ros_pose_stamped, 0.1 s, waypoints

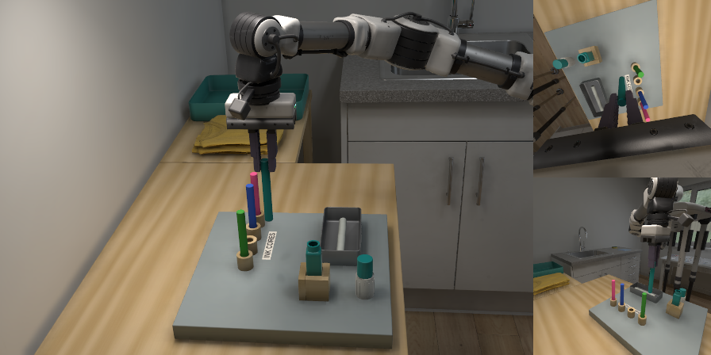R 735 407 245, 1 0 -100, 96 29 0, 14. Base. Camera 282 1298 727, 40 -79 -45, -90 -42 -6
pose: {position: {x: 0.7346, y: 0.4073, z: 0.2452}, orientation: {x: 0.597, y: 0.802, z: 0.001, w: 0.003}}
gripper: {position: 0.0141}
base: {forward: 0.0000, left: 0.0000, turn_left: 0.000}

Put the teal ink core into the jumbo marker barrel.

pose: {position: {x: 0.6522, y: 0.4459, z: 0.2605}, orientation: {x: 0.597, y: 0.802, z: 0.001, w: 0.002}}
gripper: {position: 0.0116}
base: {forward: 0.0007, left: 0.0004, turn_left: 0.000}
